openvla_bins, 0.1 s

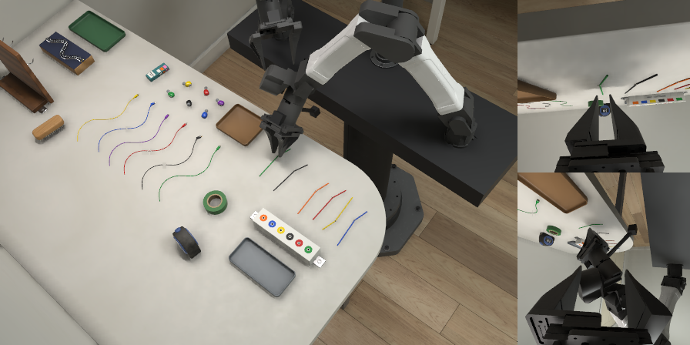R 52 -285 1352, 22 97 4, 97 -22 6, 75. L 52 -56 1393, -40 86 31, 76 50 -42, 19. Camera 1190, -13 -51 -85

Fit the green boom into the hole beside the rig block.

128 128 128 128 128 128 255 127 129 131 128 127 129 66
